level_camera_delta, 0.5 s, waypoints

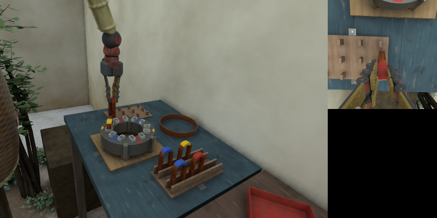R -216 393 913, 0 100 0, -78 0 -63, 17. Base. Camera 509, 4 42 91, 99 -10 0

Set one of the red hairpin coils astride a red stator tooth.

R505417489500488500491 B501500500
